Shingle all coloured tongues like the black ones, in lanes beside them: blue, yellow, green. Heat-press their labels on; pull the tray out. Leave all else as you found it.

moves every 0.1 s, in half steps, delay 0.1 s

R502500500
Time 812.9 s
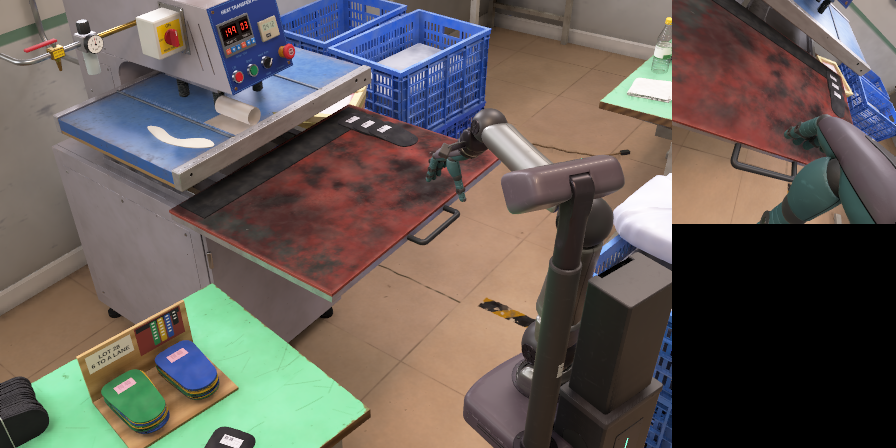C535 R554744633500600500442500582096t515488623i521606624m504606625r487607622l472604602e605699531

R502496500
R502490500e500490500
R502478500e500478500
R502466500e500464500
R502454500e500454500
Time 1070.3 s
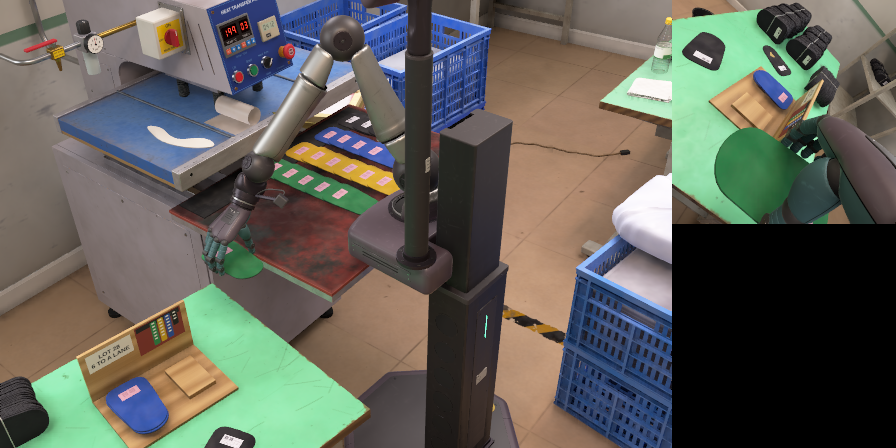C535 R427770601495600501436497423089t515487623i521590625m504591625r487592622l473585609e497651644

R595500618502496500500e576478526
R598500615500496500500e575478518
R598500615502496500500
R600498613502496500500
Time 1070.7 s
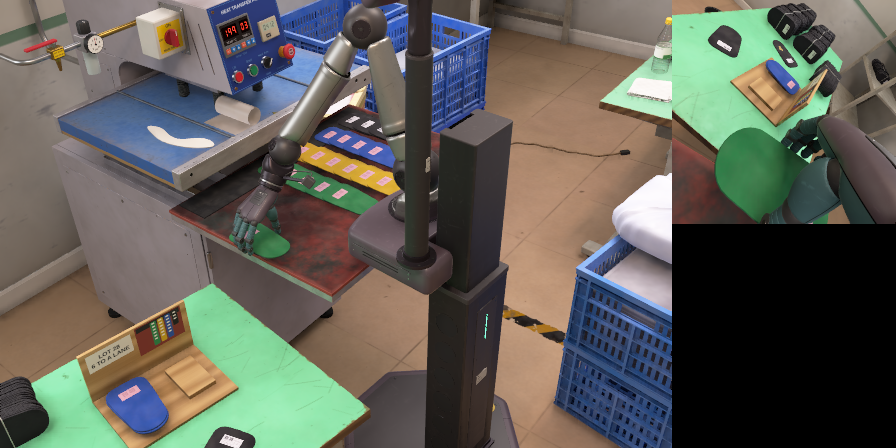C535 R442770620495600501438498422089t515487623i521590625m504591625r487592622l473585609e510648650

R603498610502496500500
R607500607502496500500
R609500605502496500500
R612500600502496500500
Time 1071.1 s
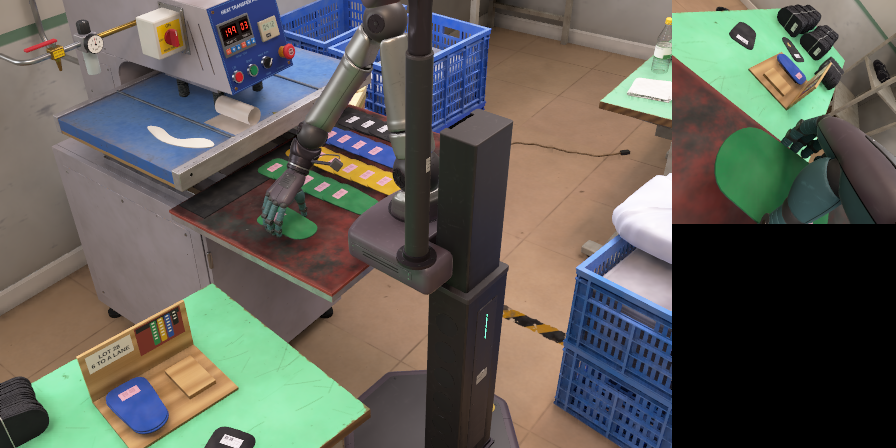C535 R458770638494600502439498420089t515487623i521590625m504591625r487592622l473585609e521645650

R615500597502496500500
R620500592502496500500
R625500585502496500500
R629500576502496500500
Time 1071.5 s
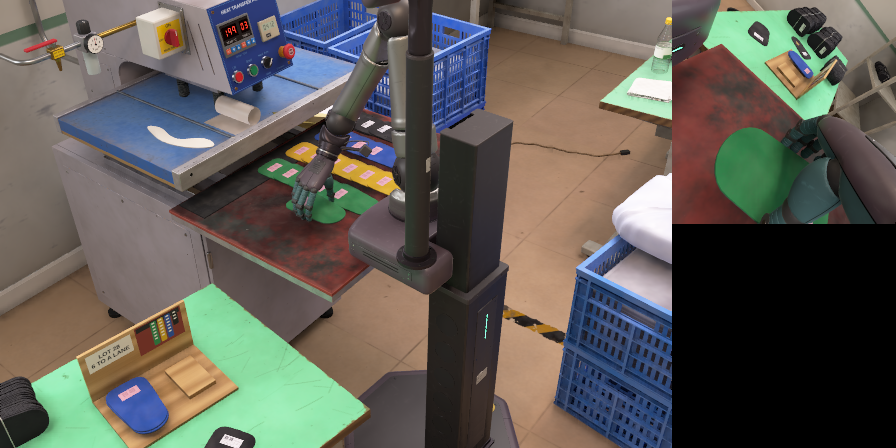C535 R476770653493600502441498419089t515487623i521590625m504591625r487592622l473585609e528644650

R634502567
R636510557
R629524546
R596546532
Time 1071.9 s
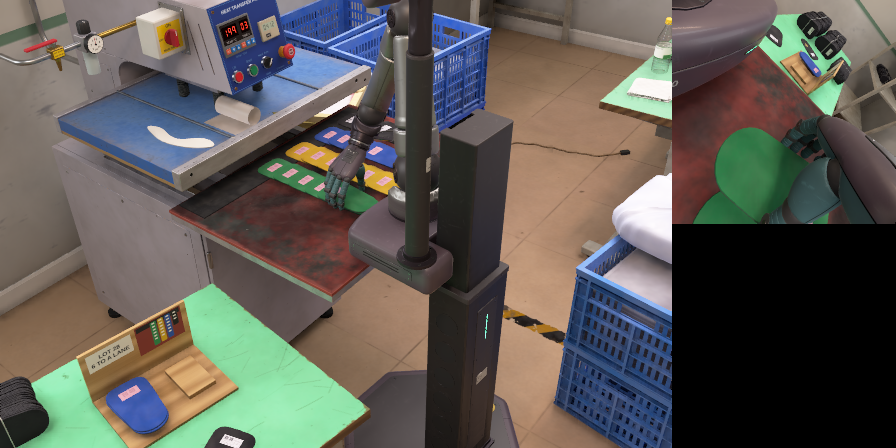C535 R497771665492600503443498418089t515487623i521590625m504591625r487592622l473585609e533643650

R555562522
R523558512
R505544507500498498500
hold
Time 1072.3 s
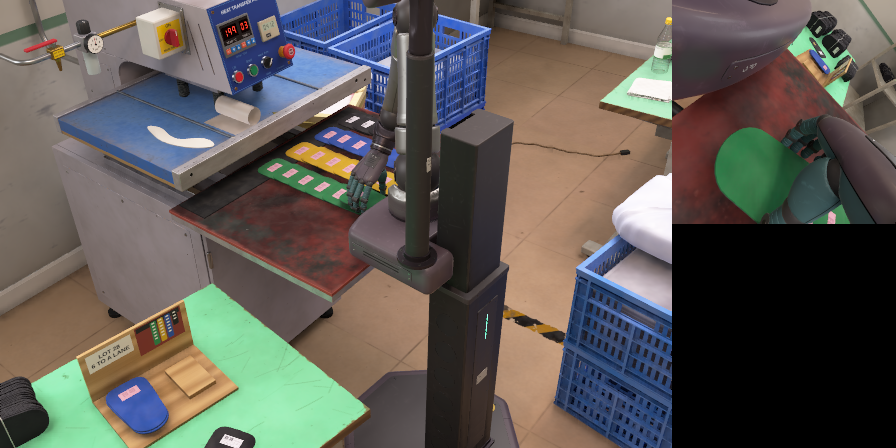C535 R509779669493600503443498418089t515487623i521590625m504591625r487592622l473585609e536647660

hold
hold
hold
hold
hold
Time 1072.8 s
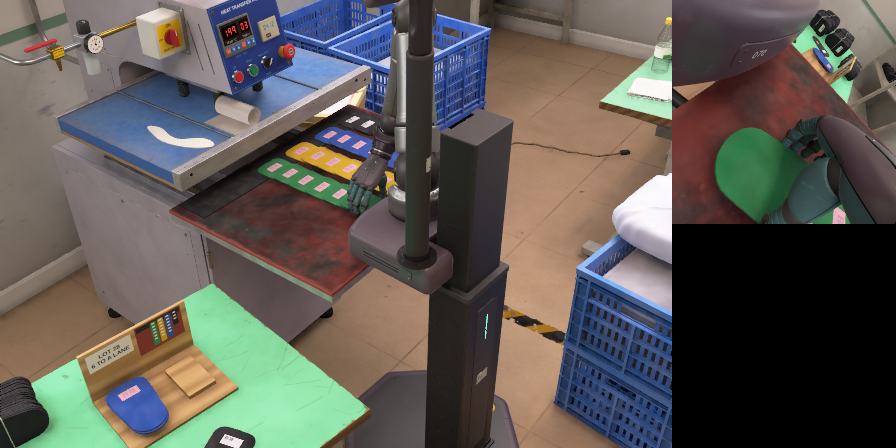C535 R509782669493600503443498418089t515487623i521590625m504591625r487592622l473585609e536649664

R502500498
hold
R500502498
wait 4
R502498500t500504502i500497501m500499500
Rt499500500i500499500m500499500
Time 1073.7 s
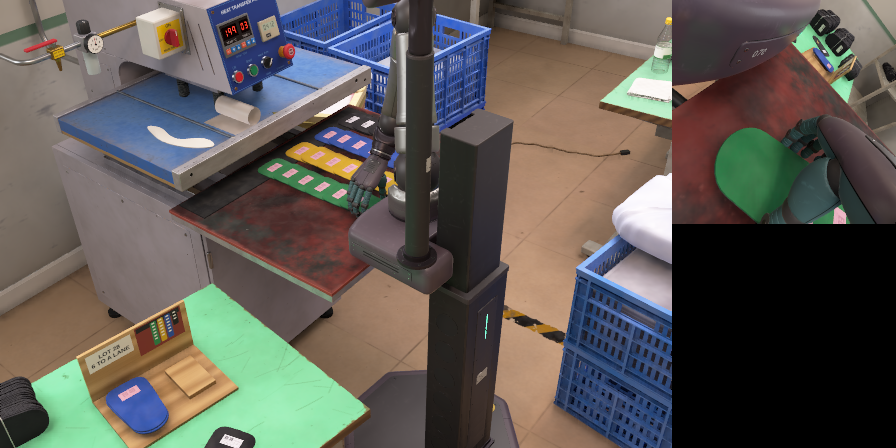C535 R509782669493600503443498418089t515487623i521590625m504591625r487592622l473585609e536649664

Rt500498499i500502500m500502500r500502500l500502500
Rt500495498i500504500m500505500r500505500l500505500
Rt500491495i500513500m500517499r500513500l500510498
Rt501489493i500520495m500519497r500516497l500520491
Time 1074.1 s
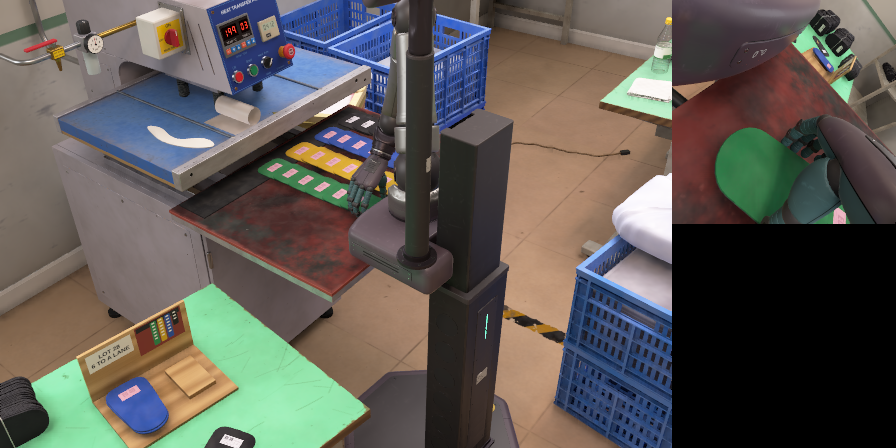C535 R509782669493600503443498418093t515485622i521593625m504594625r487594622l473588609e536649664

Rt500495497i500515496m500514497r500515497l500518491
Rt500502501
R502494498t502506503i500503498l499506496
R503484495
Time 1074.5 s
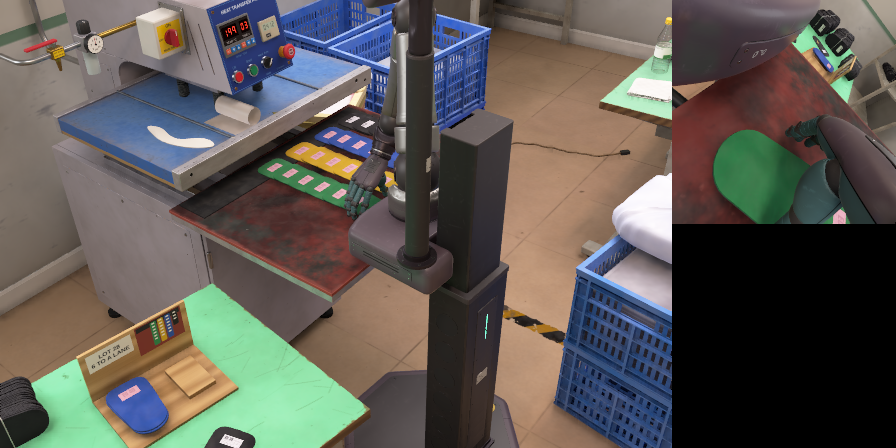C535 R509782669493600503443498418096t515477617i521609623m504612623r487612619l472607600e536649664

R501464494
R494440489
R464436485t498500500
R424450478500502500500
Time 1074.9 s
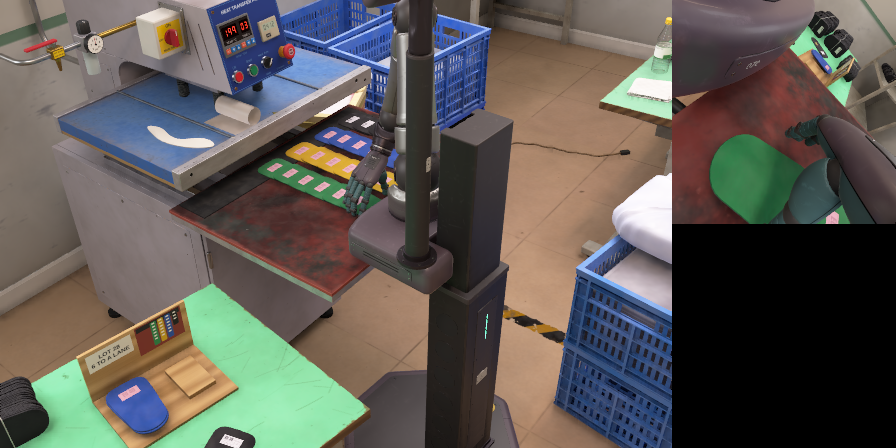C535 R509777669493600503443498418096t518482620i521607623m504612623r487613619l472610598e536646658

R390474469500504498500
R371490458
R369498445500504498500
R370500432500504500500
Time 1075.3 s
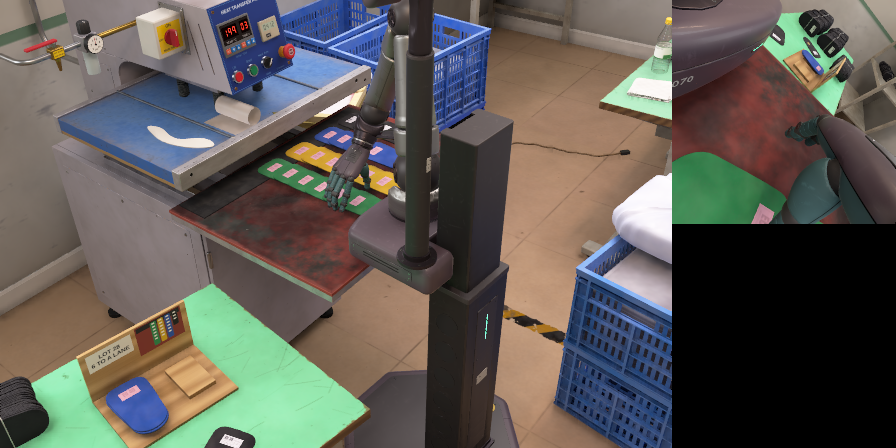C535 R494771665495600503442499419096t516482620i521607624m504612623r487613619l472610598e533644651

R376502423
R381502414498504502500
R386502409498504500500e453506501
R391502401498506500500e449508500
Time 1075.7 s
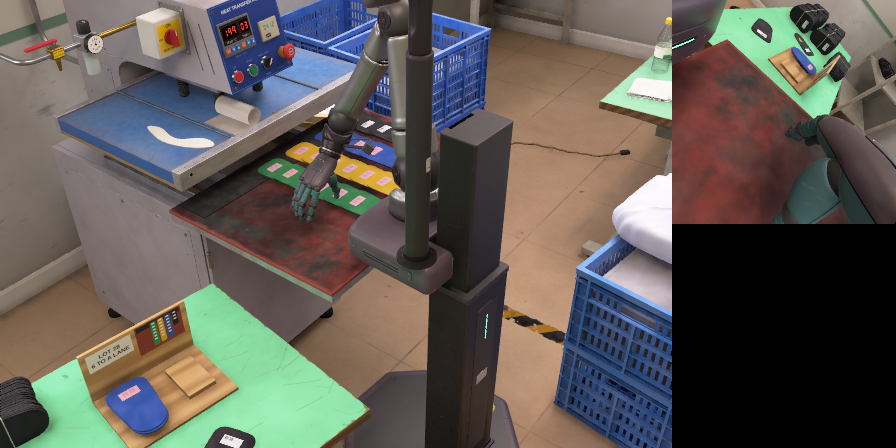C535 R474771653496600503441500420096t516482620i521607624m504612623r487613619l472610598e526644651

R396500396
R399502392500506500500
R403500391
R404500389498504500500
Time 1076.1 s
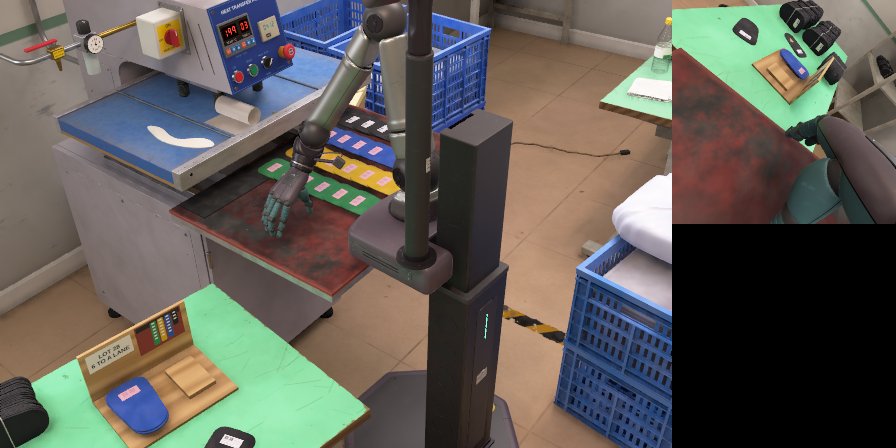C535 R456772638496600502439500421096t516482620i521607624m504612623r487613619l472610598e518646651

R406500386498504500500
R409500383
R411500383498504502500
R415500382500504502500
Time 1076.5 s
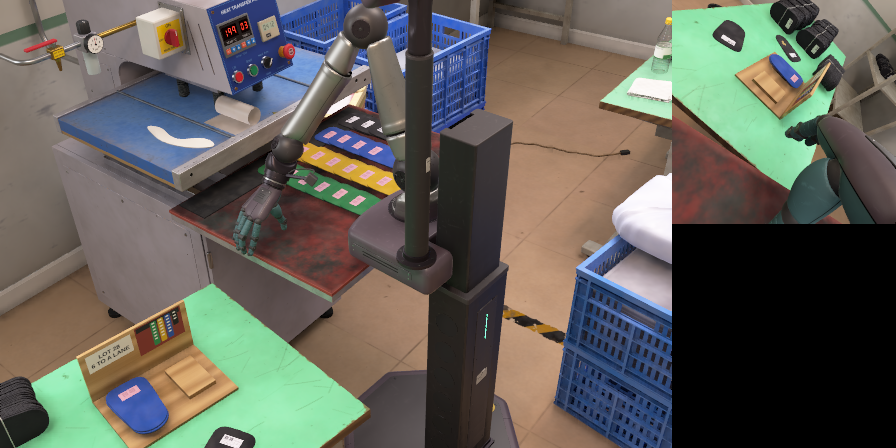C535 R440772620497600502437500422096t516482620i521607624m504612623r487613619l472610598e507649650

R417500380500506500500e425520442
R419500380e428520425
R420500377498504500500e432522416
R422498377498504500500
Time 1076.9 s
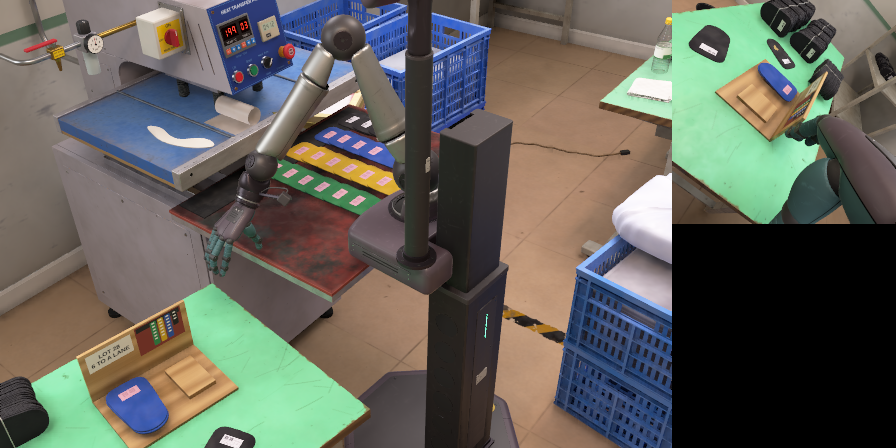C535 R426772601498600502435500424096t516482620i521607624m504612623r487613619l472610598e495652642

R424498376498504500500
R424498374498504500500
R426498374500504502500
R426500374500504502500
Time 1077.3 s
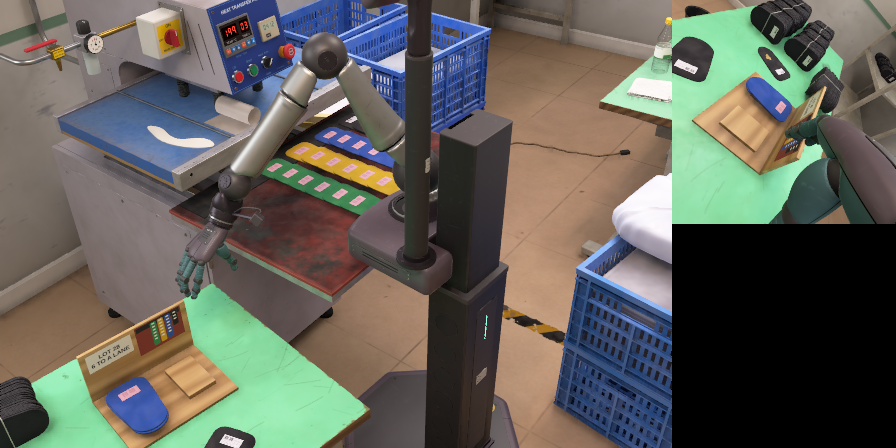C535 R413773581499600501433500426096t516482620i521607623m504612623r487613619l472610598e485656627

R428500374500504500500
R430500373498504500500e472550379
R430500373498504500500e476558380
R431502371498504500500e479566382
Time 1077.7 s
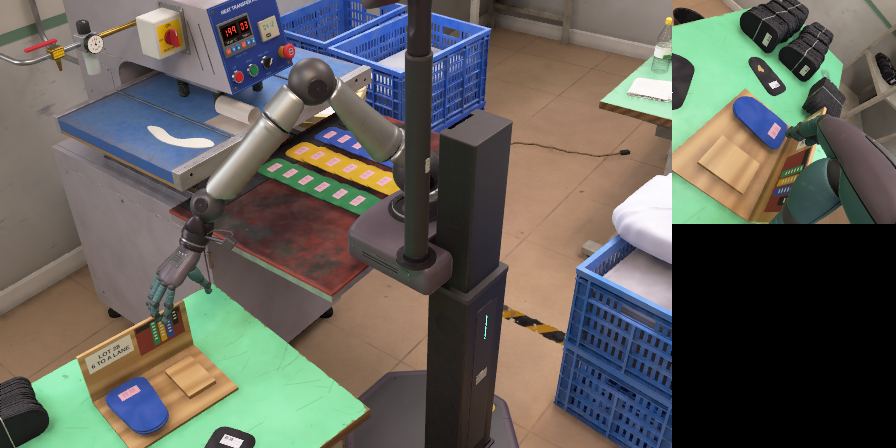C535 R401773561499600501431500427096t516482620i521607623m504612623r487613619l472610598e479663609

R435518378500504500500e473580395
R442546391500504500500e466594409
R453578418500504500500
R467602449498504500500
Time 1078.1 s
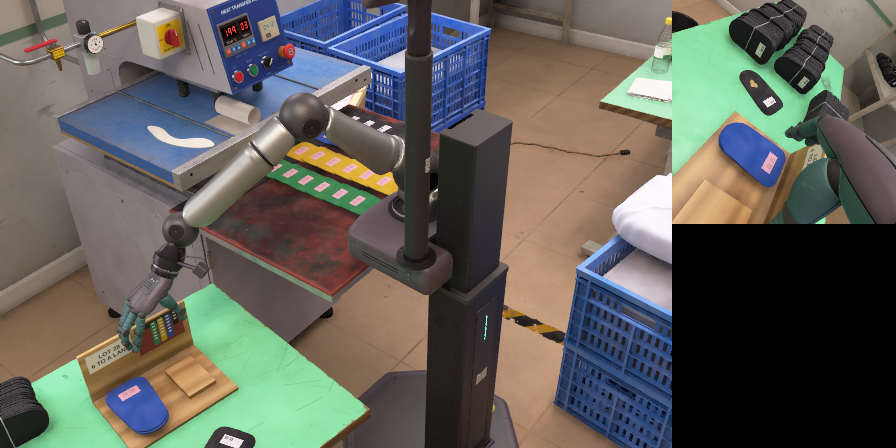C535 R389776541500600501430501429096t516482620i521608623m504612623r487613619l472610598e475675591

R481604477498504500500
R491590496498506500500i500504498
R498562502
R500534502
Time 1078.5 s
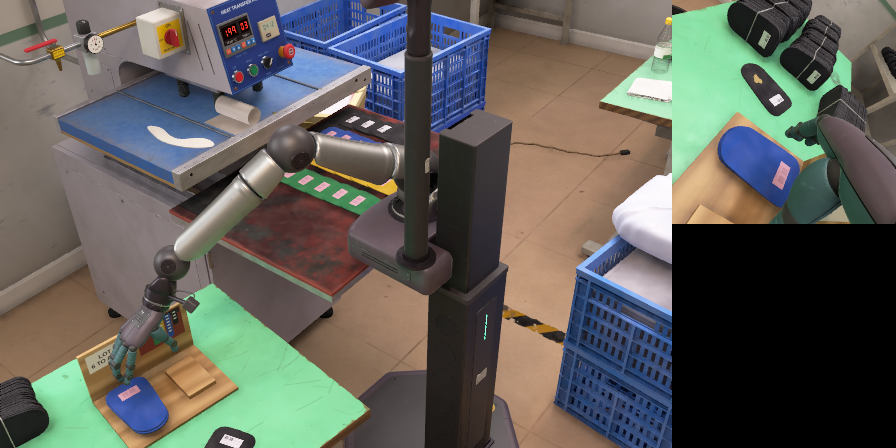C535 R385792535501600500428501430096t516482620i521608623m504612622r487613619l472610598e468688586

hold
hold
hold
hold
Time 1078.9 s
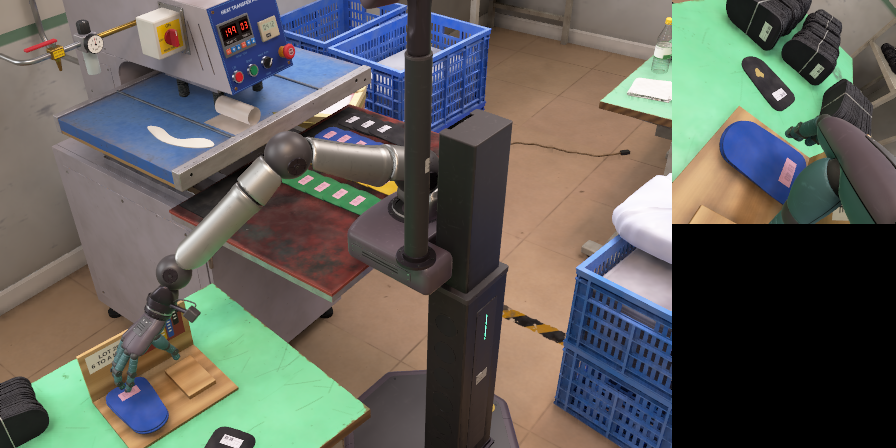C535 R384796535500600500427500431096t516482620i521607623m504612622r487613619l472610598e466691586

hold
hold
R504498501
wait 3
R494508491498500502500
R484520479
R468542462
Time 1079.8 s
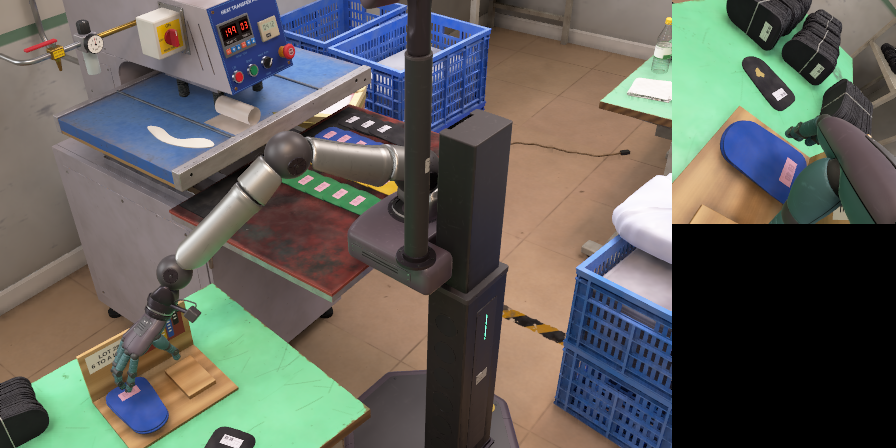C535 R384796535500600500427500431096t516482620i521607623m504612622r487613619l472610598e466691586

R457556449498498502500
R460568453498498502500
R471570465497498505500
R484556481
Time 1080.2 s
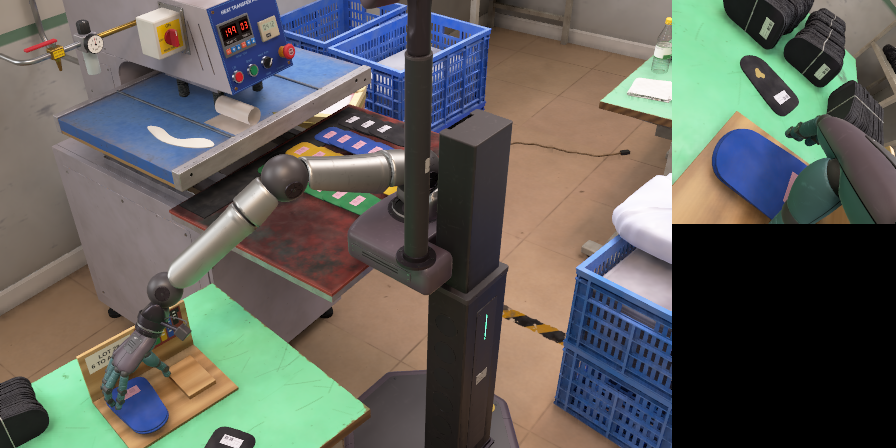C535 R378804528500600499428499431096t516482620i521607623m504612622r487613619l472610598e464704581

R494540491
hold
R502508500498500502500
hold
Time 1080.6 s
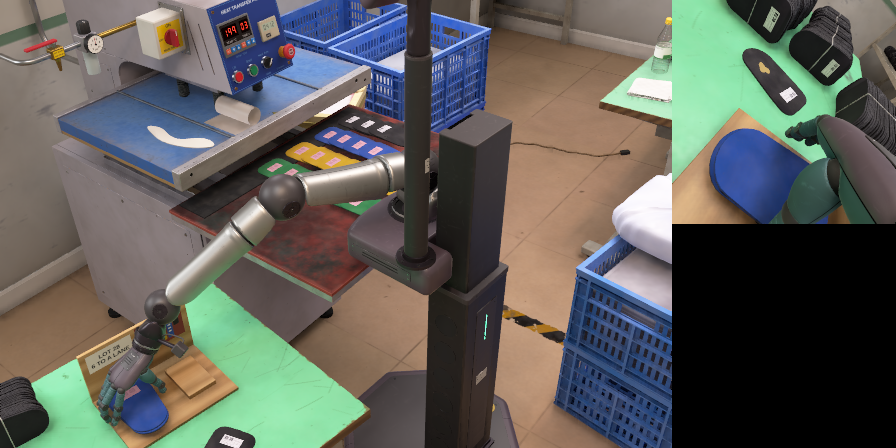C535 R376812525498600498428497430096t516482620i521607623m504612622r487613619l472610598e462714581

hold
hold
Rt499504503i500494502m500493503r500492503l500492505
Rt499511505i500487502m500487503r500486503l501487508
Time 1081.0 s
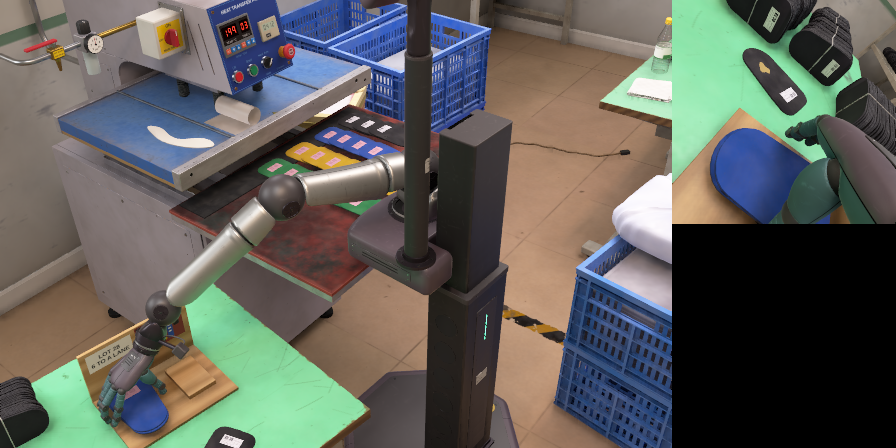C535 R376813525497600498428497430096t516482620i521607624m504612623r487613619l472610599e462714581

Rt500512504i500487501m500487502
Rt500512502i500490499m500489500r500487500
Rt500501500i500501500m500488500r500488500l500491504
Rt500494498i500504500m500488500r500488500l500490503
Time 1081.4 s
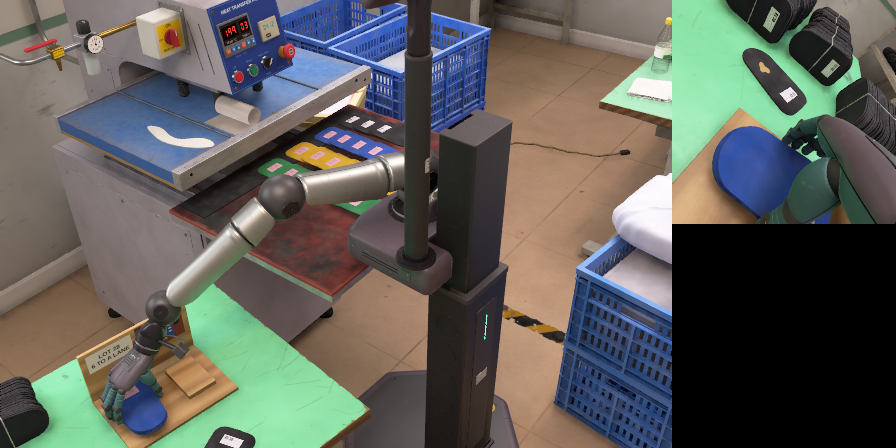C535 R376813525497600498428497430089t515492623i521595625m504597625r487596622l473597606e462714581

Rt500507501i500496500m500501500r500499500l500495502
Rt500514503i500493500m500503500r501500500
Rt499515503r501500500
Rt499510502r501500500
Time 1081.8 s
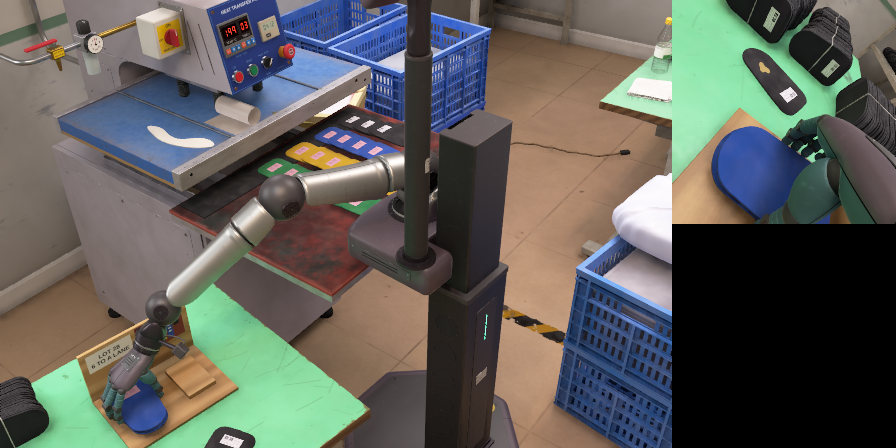C535 R376813525497600498428497430089t516491623i521594625m504596625r487594621l472591609e462714581

hold
R502490502
R504478501t499509502r500499500
R504454499
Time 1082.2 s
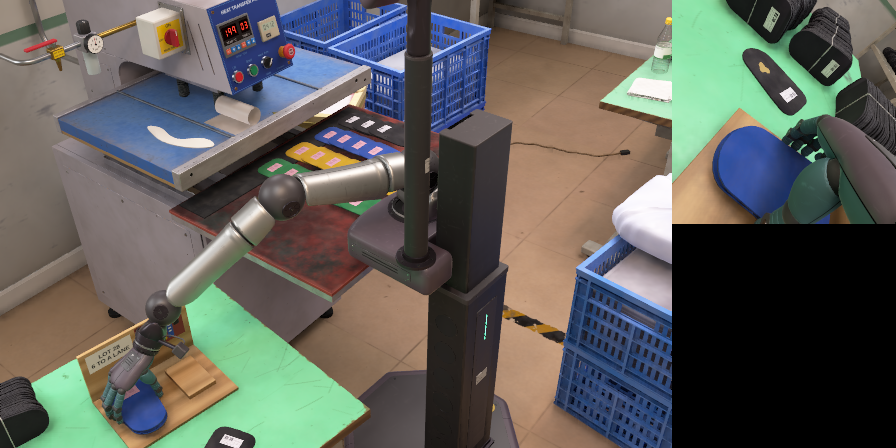C535 R376812525497600498428497430089t515492623i521594625m504596625r488595621l472591609e462714581

R505428497e517452493
R507396495e526434487
R509372494
R511356494
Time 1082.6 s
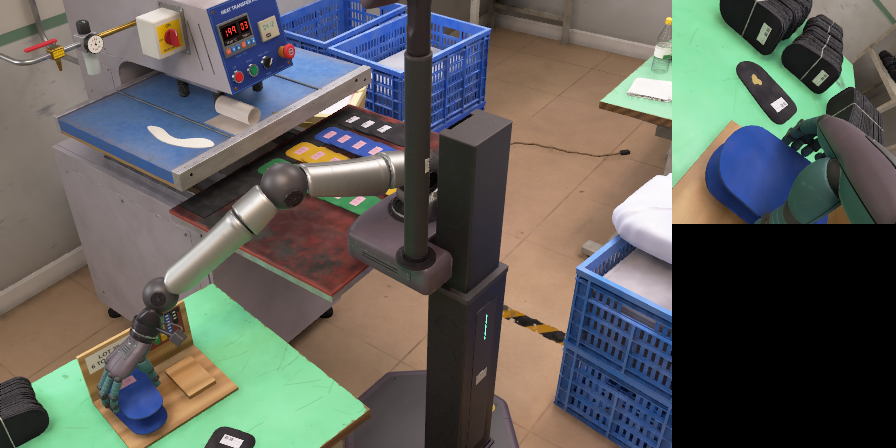C535 R376801525497600498428496430089t515492624i521595625m504596625r488595621l472591609e464706580

R514352499
R523364524
R537382554500498500500
R549420590
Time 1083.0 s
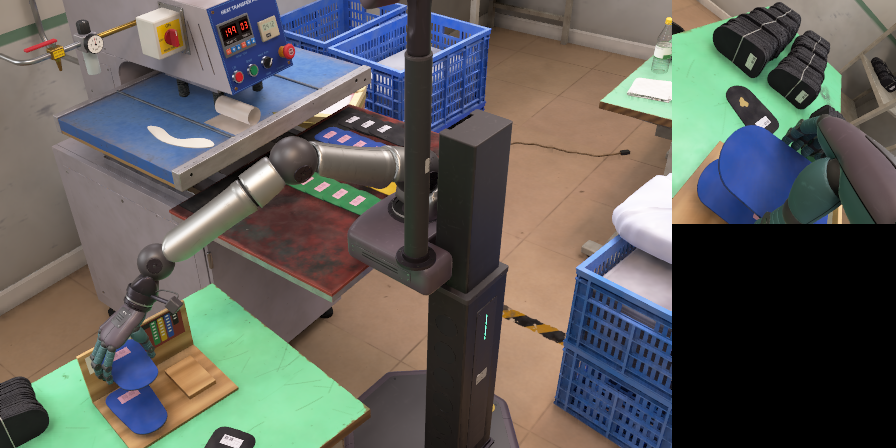C535 R378778526497600498428496430089t515492624i521595625m504596625r488595621l472591609e470691581

R560454615502496500500
R566482628502496500500e523412587
R567494633502496500500t501508502r499499500e523422593
R569498633502496500500
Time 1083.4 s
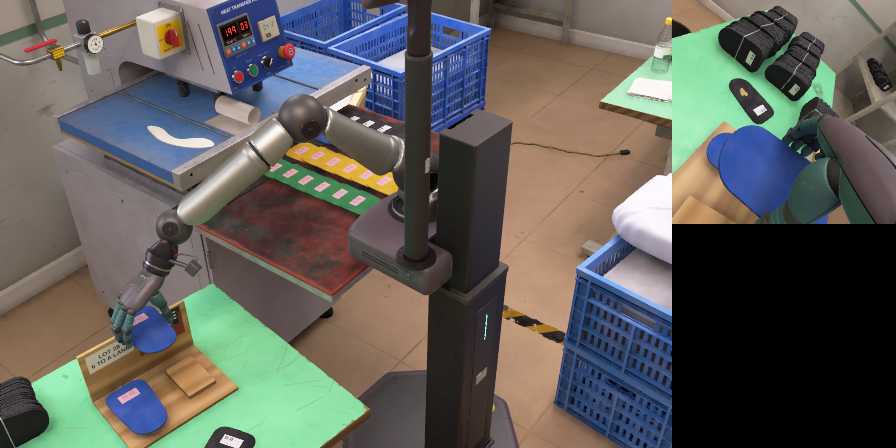C535 R387770543497600498430496429089t515492624i521595625m504596625r488595621l472591609e475673593

R570498635502496500500
R571498633502496500500
R571498633502496500500
R573498632502496500500
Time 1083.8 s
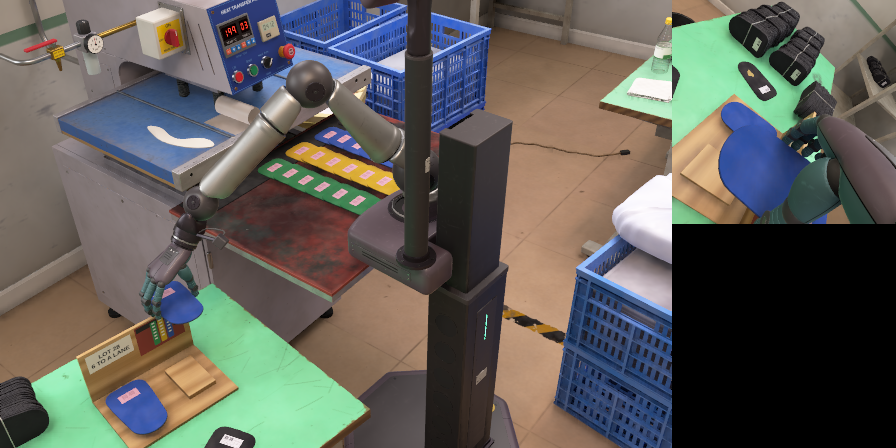C535 R398770565496600499431497428089t515492624i521595625m504596625r487594621l472591609e479663610

R575500632502496500500
R575500632e544468597
R577500629502496500500e549472590
R576498628e555474581
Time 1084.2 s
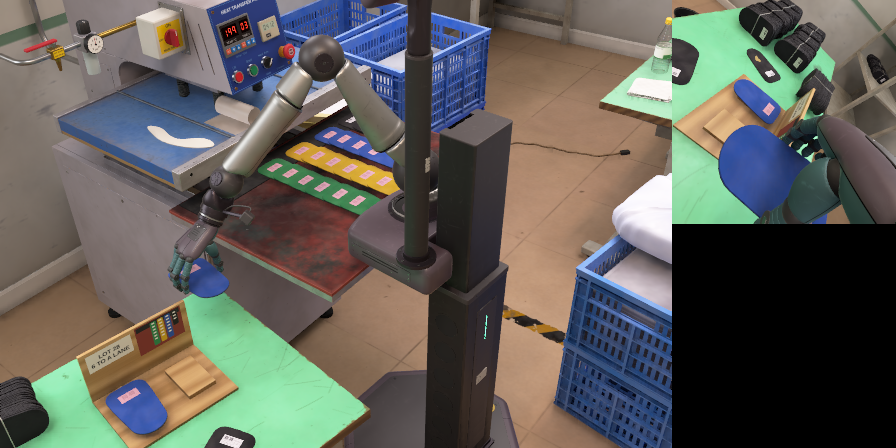C535 R410770586496600499432497427089t515492624i521595625m504596625r487594621l472591609e485656628

R578498627500496500500e558476574
R580498627500496500500
R582500626500496500500
R582500626502496500500
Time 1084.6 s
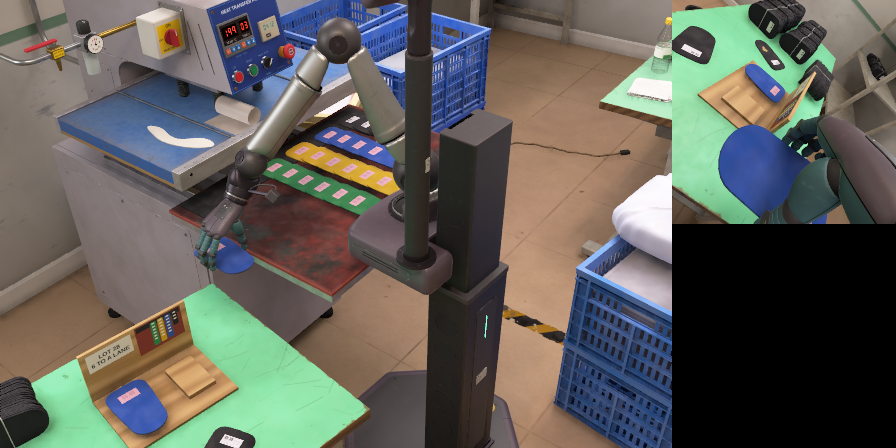C535 R422770607496600500434497425089t515492624i521595625m504596625r487594621l472591609e494652641

R584500626502496500500
R586500626502496500500
R588498623502496500500t499508501m501498500e555484522
R587500621e552486516
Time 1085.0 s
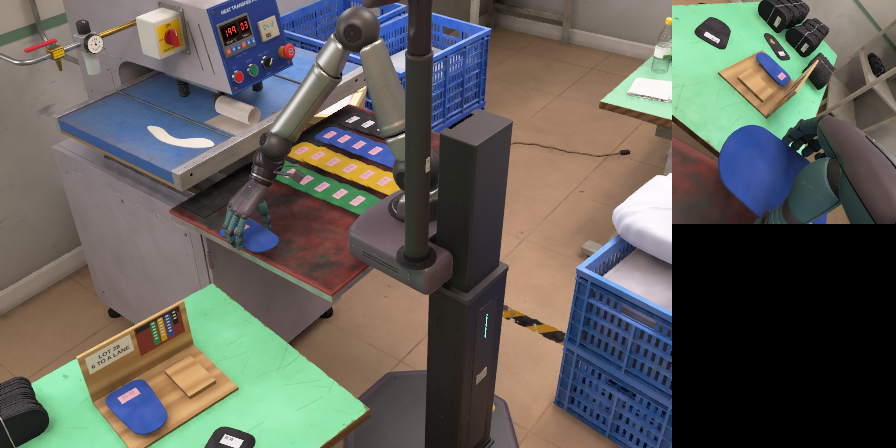C535 R435770627496600500436497424089t515492624i521595625m504596625r487594621l472591609e504649649

R589498621502496500500e548488515
R591500620e544492518
R593498620502496502500e540494518
R595500618
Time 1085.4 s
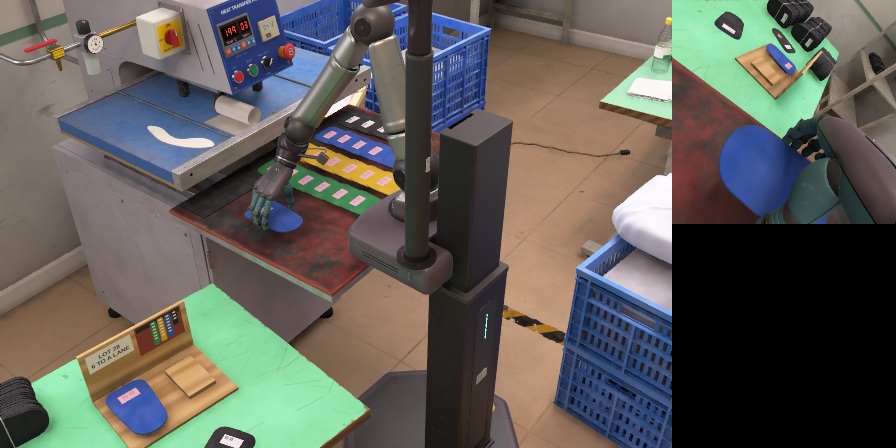C535 R449770646495600501437498422089t515492623i521595625m505596625r487594621l472591609e513647652

R596500615502496500500
R598500613
R600500613502496500500
R602498610
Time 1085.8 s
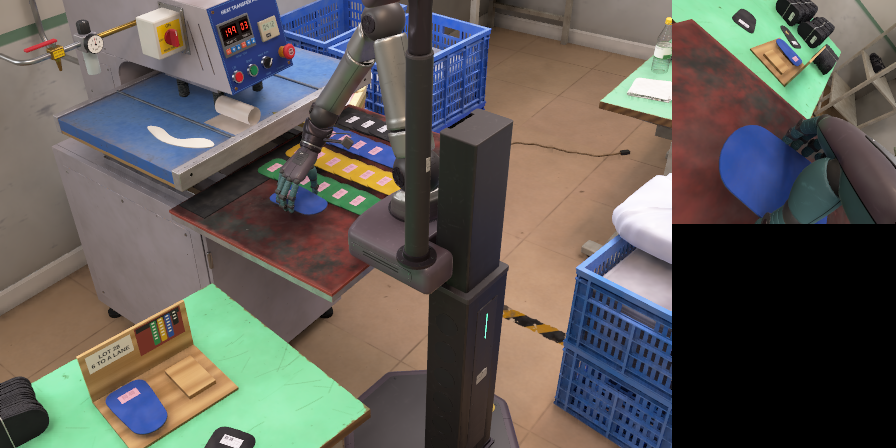C535 R465770665495600502438498421089t515492623i521595625m505596625r487594621l472591609e518647655

R603498610500496500500
R605498608t501508502m499498500r501499500
R607500607502496500500
R610500602502496500500
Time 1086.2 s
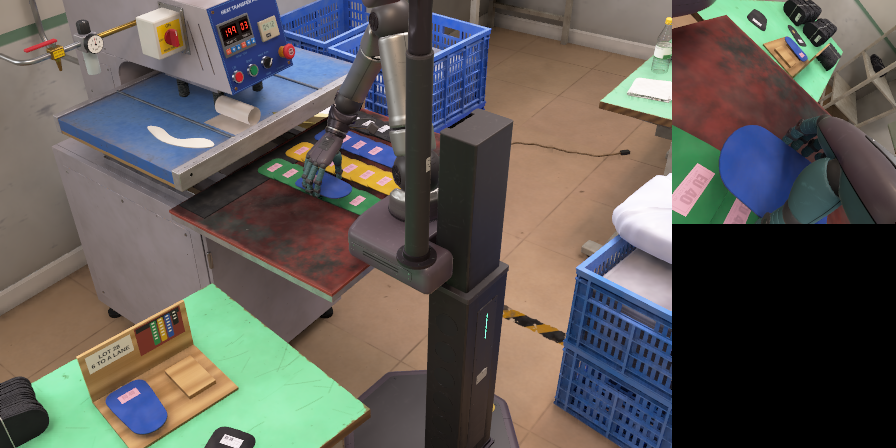C535 R481770683494600501440498420089t515492624i521595625m504596625r487594621l472591609e523648661

R612500600e520520541
R613500598502496500500
R615500595
R616500593502496500500
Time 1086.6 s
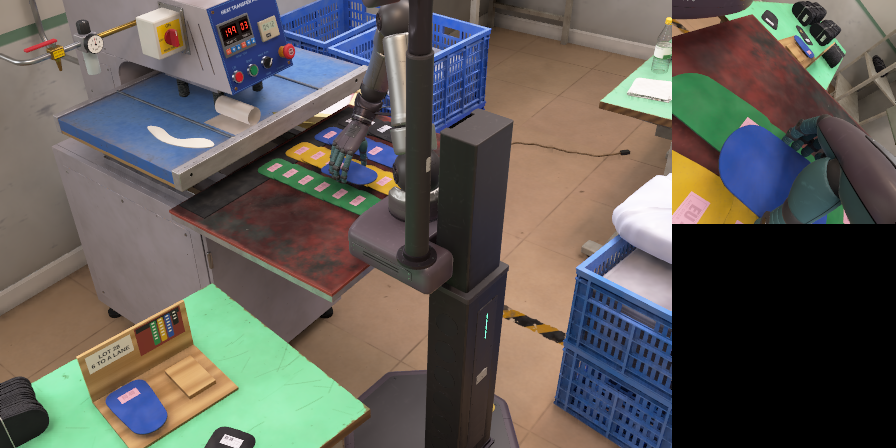C535 R499770699493600502442498419089t515492624i521595625m504596625r488594621l472591609e527651667

R620500590
R622498588
R623500586
R620512582
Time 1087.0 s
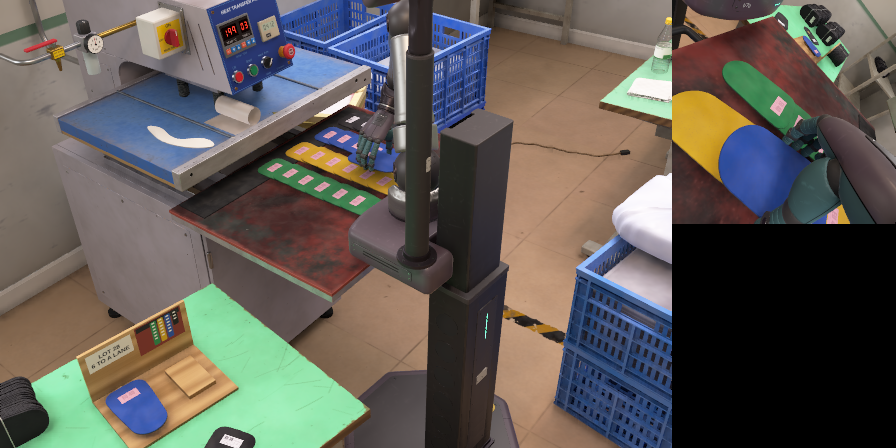C535 R518770714493600503443498418089t515492624i521595625m504596625r488594621l472591609e533656675

R613526577e537552562
R584546561e526556560
R551560541e517554554
R521556522e508542539
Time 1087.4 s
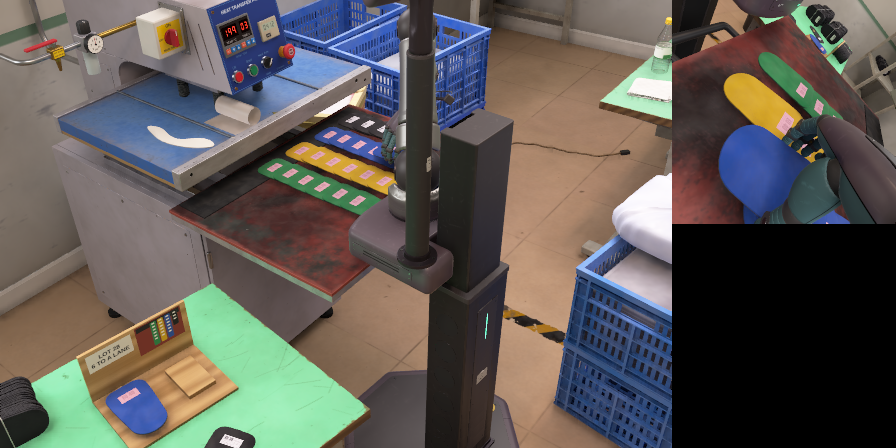C535 R535775726493600502443498418089t515492624i521595625m504596625r488594621l472591609e539664685

R506540509
R500520502
hold
R500502498
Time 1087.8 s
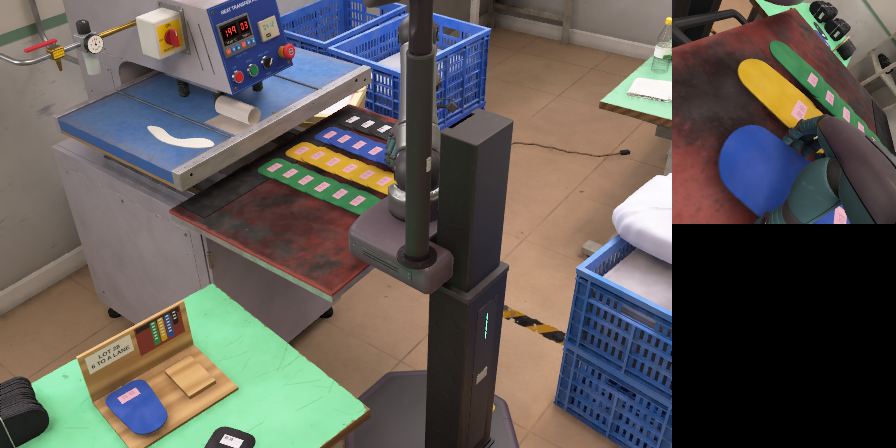C535 R536782728494600503443498418089t515492624i521595625m504596625r488594621l472591609e540669690

hold
hold
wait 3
R499498494
hold
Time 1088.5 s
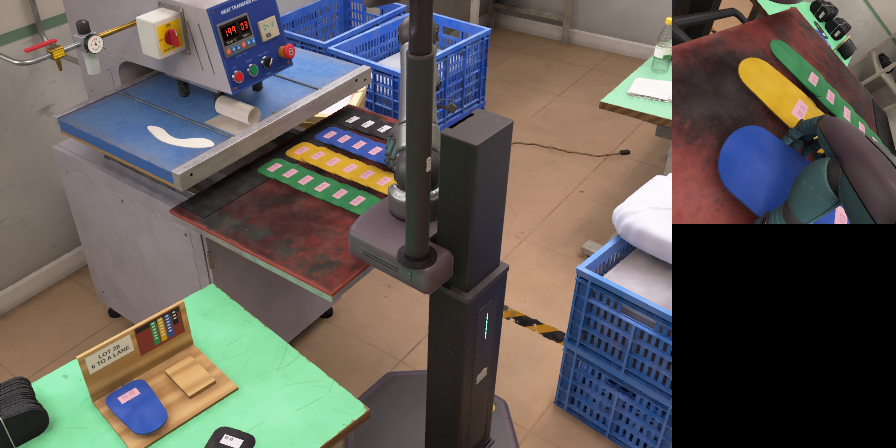C535 R536782728494600503443499418089t515492624i521595625m504596625r488594621l472591609e540669690

hold
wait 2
Rt500504501i500497501m500499500r500499500
Rt499500500i500499500m500500501r500500501
Rt500498500i500502500m500502500r500502500l500502499
